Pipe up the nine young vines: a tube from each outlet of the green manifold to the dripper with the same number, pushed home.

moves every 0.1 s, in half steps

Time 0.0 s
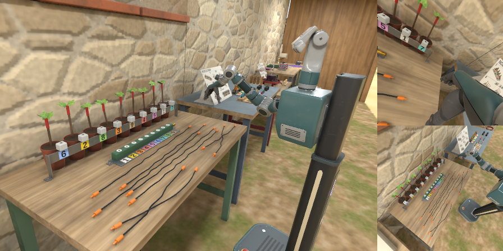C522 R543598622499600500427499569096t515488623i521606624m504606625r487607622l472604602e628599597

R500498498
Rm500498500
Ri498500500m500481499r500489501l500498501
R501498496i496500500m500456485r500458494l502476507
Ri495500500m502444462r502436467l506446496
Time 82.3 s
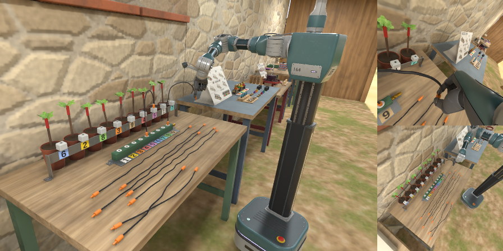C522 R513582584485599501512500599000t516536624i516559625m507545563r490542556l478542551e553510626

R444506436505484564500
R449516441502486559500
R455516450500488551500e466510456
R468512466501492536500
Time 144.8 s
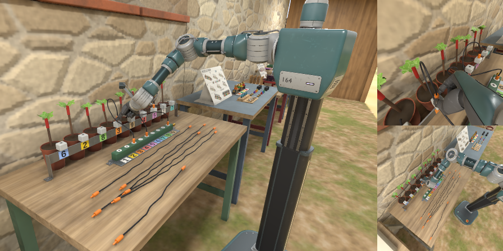C522 R416601522434575499499500600003t515534625i517559626m506545562r490543556l478542551e500514535

R493480504501500457500t500498500i500502500
R488474502502500440500t500495499i499506499m500500502r500499502l500499501
R488472502500500431500t500494499m500497504l501497503
R490476500500500433500t500497500m500499504r500498506l500499504
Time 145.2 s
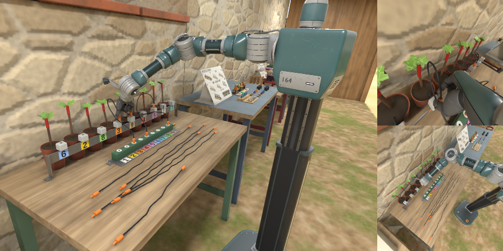C522 R415597523468595500499500600009t515530624i516563625m506545564r490542557l478541552e497513530

R492486500500500443500i499501500m500499507r500499504l501498504
R498492498499500467500m500500505l501499505
R504496499500498488500t500501500m500500503r500500502l501499504
Rm500500502r500500502l500500504
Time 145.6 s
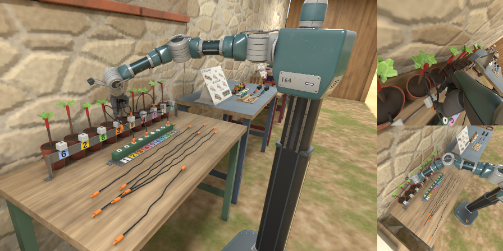C522 R414596523494600499499500600010t515529624i515565625m507543570r490541561l479539557e492515521

Rm500500502l500500502
Rr500500502
Rm500500502r500500502
Rm500500502
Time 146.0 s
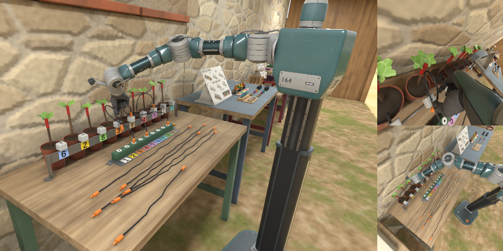C522 R414596523494600500498500600010t515529624i515565625m507543572r490541564l478539559e492515521

Rr500500502
hold
Rt500498500i500502500
R508498498501504504500t500493500i500507500
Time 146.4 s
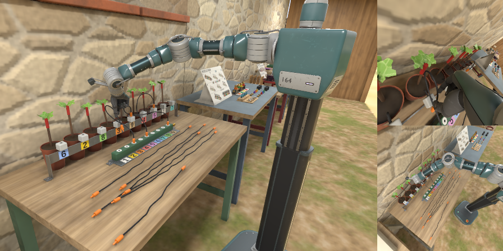C522 R414596523494600500498500600010t515529624i515565625m507543574r490541566l478539559e492515521

R513498495500508508500
R523496491501512516500
R530496488501518522500
R538500484502524528500
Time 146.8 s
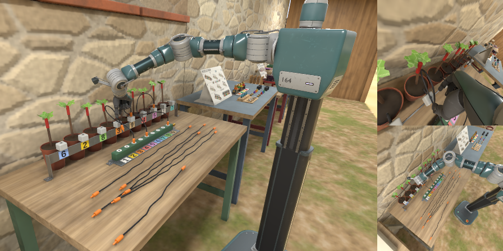C522 R417596522484599501507500600020t515522624i515571625m507543574r490541566l478539559e494514525

R541502481505528532500
R541504481507526531500
R535506482506522527500
R526506488504516520500
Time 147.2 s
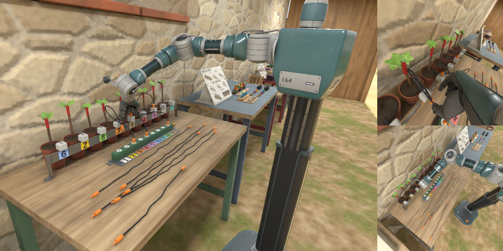C522 R424597518464593509525500597020t515522624i515571625m507543574r490541566l478539559e496513529

R519504494502512512500
R512500498501506506500
R506498499
hold
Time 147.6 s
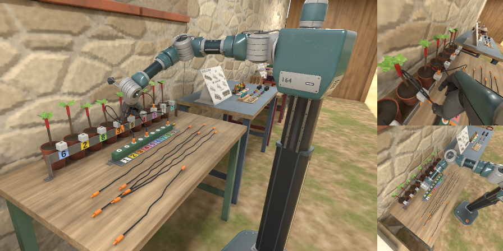C522 R426597517459590513530500595020t515522624i515571625m507543574r490541566l478539559e496514529

hold
R500504500500502500500
R498510500
R496522501500506500500
R494530501500508500500
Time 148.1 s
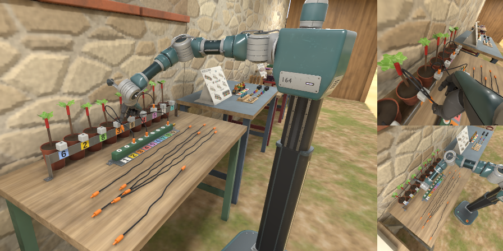C522 R425600518460591513532500595020t515522624i515571625m507543574r490541566l478539559e495515527

R492532502500508500500
R493530504500506500500e484512464
R495528505
R495524505
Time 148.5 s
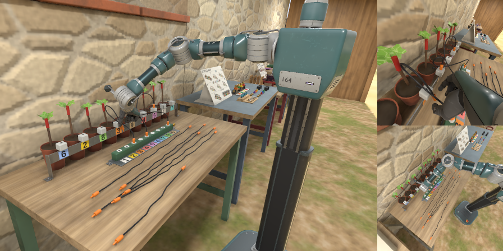C522 R423607518460591515536500593020t515522624i515571625m507543574r490541566l479539559e492517520

R497522507
R495518507
R497512505
R500508502
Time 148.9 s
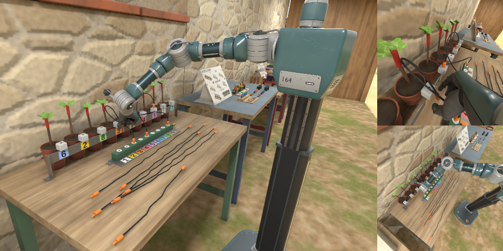C522 R421611519460591515536500593020t515522624i515571625m507543574r490541566l478539559e491520518

R502502502
hold
hold
hold
Rt501505500i500495500
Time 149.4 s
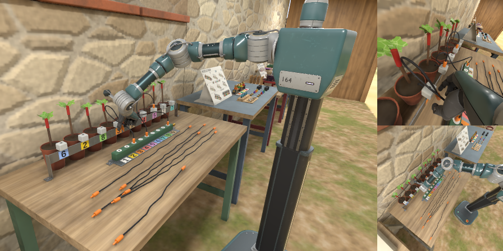C522 R421612520460591515536500593020t515522624i515571625m507543574r490541566l478539559e491520517

R506498499
Rt500505500i499495500
Rt500504500i500495500
R504496501t500504500i500495500
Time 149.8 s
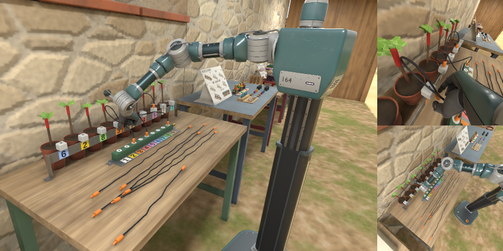C522 R421612519460591515536500593012t515528624i515566626m507543574r490541566l478539559e491520518

Rt500504500i501494500
Rt500504500i501494500
Rt500504500i501494500
Rt500504500i501494500
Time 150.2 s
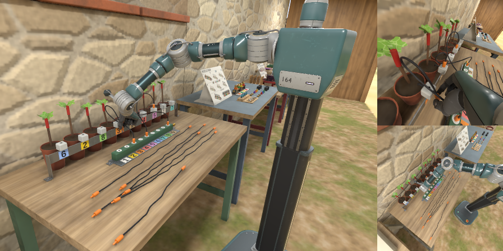C522 R421611520460591515536500593003t515532624i516559626m507543574r490541566l478539559e491520518

Rt499504500i500494500
R504492499t500503499i500495498
R504484499t501509497i501490496m500500498r500500498l500501498
R504472499t502515495i503486494m500500497r500500497l501500497
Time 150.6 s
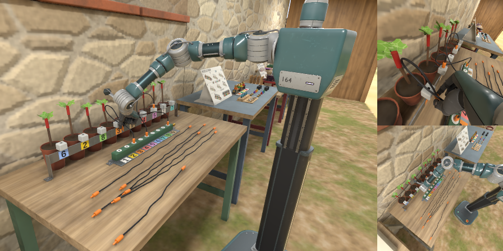C522 R421610519461591515536500593002t515533624i516556625m507543573r490541565l478539558e492519518

R506464501500500502500t502518495i503483494m500500497l501501497
R506456499502500508500m500500497r500500497l501501498
R506454501505500515500m500500497r500500497l501501498
R506454501510498527500m500500497l500500498
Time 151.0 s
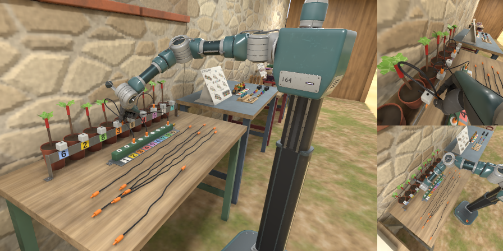C522 R422601520454587517536500593001t515534625i516556626m507544569r491541561l479540555e493516523

R507460503513496534500i503483493m500500497r499500497l500500498
R504470501511496532500
R504480501509496525500t502517494m500500497r500501497l500501498
R504488501505498513500
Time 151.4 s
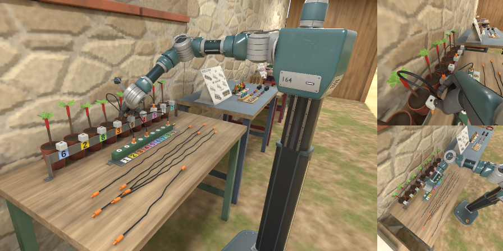C522 R421595520438575521533501594001t514534625i517556626m507544566r490541559l479540553e496514528

Rm500500497r500501498l500501498
hold
hold
Rm500501499r500501499
R493502504500500502500
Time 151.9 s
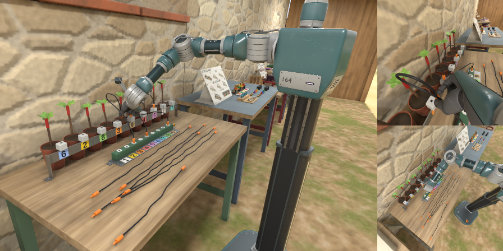C522 R422595520436574522533501594001t513534624i517556626m507544563r490542557l478541551e496514528

R478508511501500504500
R470512512
R476510511500500502500
R487506505500500502500
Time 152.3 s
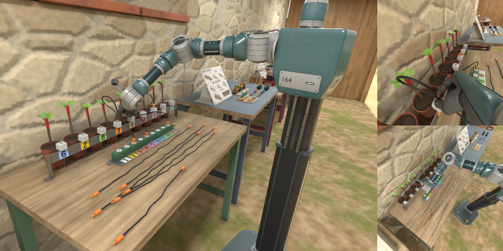C522 R416597522435573522533501594001t513534624i517556626m507545563r490542556l478541551e494516525

R498504502
R502504502
R504506501
R502506500
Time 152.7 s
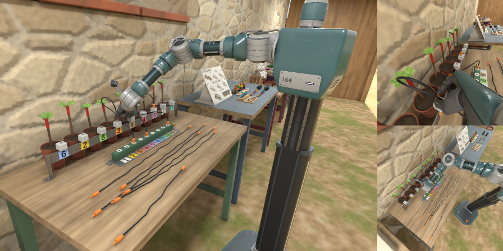C522 R415599523435572522533501594001t513534624i517556626m507545563r490542556l478541551e494517524

R504506499
hold
R504500501
hold
hold
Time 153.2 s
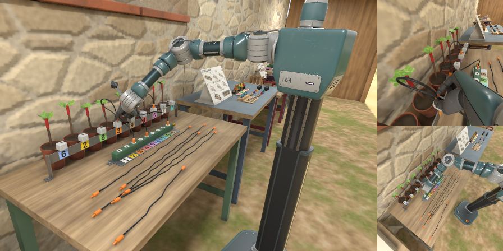C522 R415600523435572522533501594001t513534624i517556626m507545563r490542556l478541551e494517523

hold
R504500499
R504502499
hold
hold
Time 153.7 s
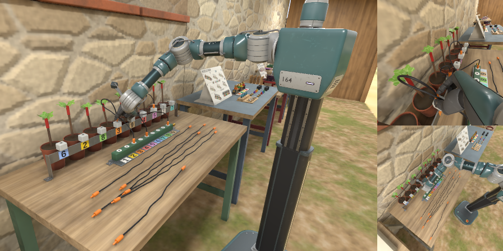C522 R415600522435572522533501594001t514534624i518556626m507545563r490542556l478541551e493517523

hold
R504500501t503520493i502480492
R505502503t504529488i504471486
R507504503t504531487i504470485
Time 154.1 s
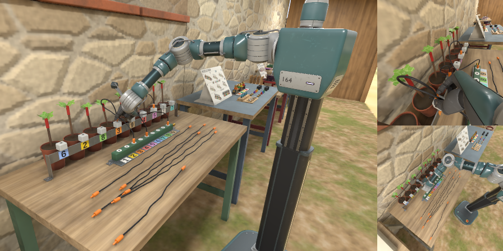C522 R415600522435572522533501594001t514534624i519555626m507545563r490542556l478541551e493517523

R507508503i503470484
R507512503i505470484
R504514501
R504512501
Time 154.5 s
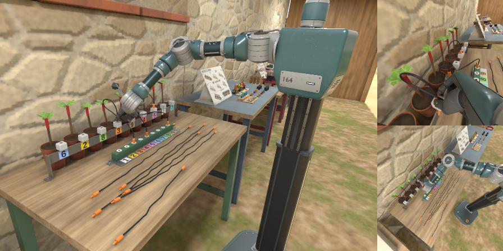C522 R416601523434572522533501594001t514534625i517555626m507545563r490542556l478541551e493518523

hold
R502502502
R500496500
hold
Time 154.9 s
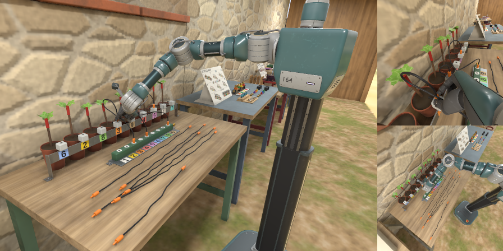C522 R416601523434572522533501594001t514534625i516555626m507545563r490542556l478541551e493518523

hold
R504498501
hold
Rr499501499
Rt504523491i504480490m500500502r500500501l500500501
R504496501500500498500t502506497i501498497m500499504r500498506l501497503
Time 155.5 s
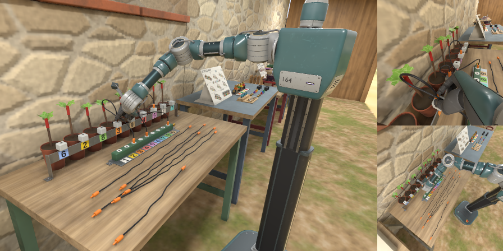C522 R416601523435572522533501594001t514534625i516555626m507545563r490543556l478541551e493518523

R502494500499500496500t501494500i499511500m500499509r500498505l501497506
R502492500498500492500t501492500i499512500m500499506r500498508l501498507
R498484500493500477500t501491500i499512500l500500505
R496480503485500458500t500495500i499506500m499500502
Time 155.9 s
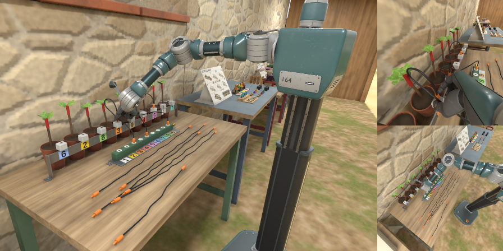C522 R415600523441578521533500594013t515527624i515566625m507543571r490540565l479539559e494517524

R491476504479500441500t500499500i499501500
R488476502476500434500i500499500m500500502
R490480500479500441500m500500502
R494488499484500452500
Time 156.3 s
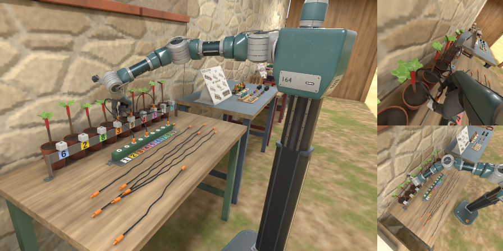C522 R414597523479598507534500594015t515526624i515568625m506543573r490540566l479539559e490517516

R500492500487498468500
R504494501492498483500
hold
hold
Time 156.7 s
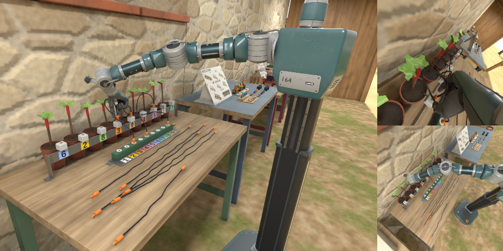C522 R414596523495600501533501594014t515526624i515568625m506543574r490540566l479539559e488520507

hold
hold
hold
R510496500
hold
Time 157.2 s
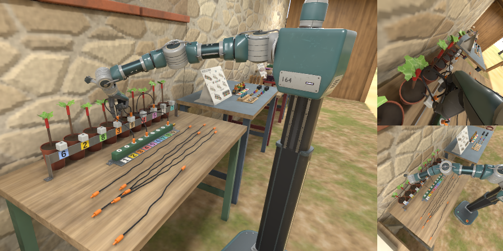C522 R414596523495600501533501594014t515526624i515568625m506543574r490540566l479539559e488520508

R508496500
hold
hold
Rt500502500i500499500
